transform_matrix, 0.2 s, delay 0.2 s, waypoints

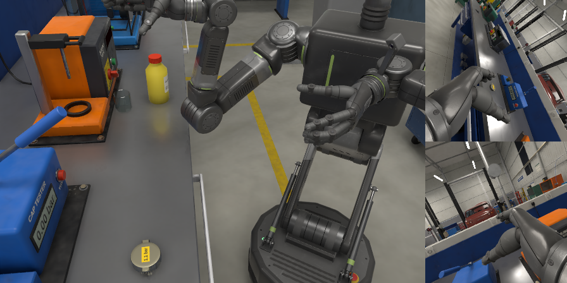R 447 -455 397, 94 -27 -23, -14 -88 46, 96, tips 15 -12 123, 21 106 124, 4 106 125, -13 107 122, -28 104 102. L 417 -45 266, 44 -90 -7, -87 -44 21, 96, tips 15 12 123, 21 -106 124, 4 -106 125, -13 -107 122, -28 -104 102. Camera 1024 80 630, -70 -39 -60, -49 87 0
right matrix: 0.325 -0.138 0.936 0.447 0.395 -0.879 -0.267 -0.455 0.859 0.456 -0.231 0.397; gripper: 0.096; thumb: 0.015 -0.012 0.123; index: 0.021 0.106 0.124; middle: 0.004 0.106 0.125; ring: -0.013 0.107 0.122; little: -0.028 0.104 0.102
left matrix: 0.219 -0.870 0.441 0.417 0.036 -0.444 -0.895 -0.045 0.975 0.212 -0.066 0.266; gripper: 0.096; thumb: 0.015 0.012 0.123; index: 0.021 -0.106 0.124; middle: 0.004 -0.106 0.125; ring: -0.013 -0.107 0.122; little: -0.028 -0.104 0.102

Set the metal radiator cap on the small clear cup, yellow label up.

right matrix: 0.369 0.184 0.911 0.536 0.641 -0.760 -0.106 -0.373 0.673 0.623 -0.398 0.390
left matrix: 0.218 -0.871 0.441 0.417 0.038 -0.444 -0.895 -0.044 0.975 0.212 -0.064 0.266
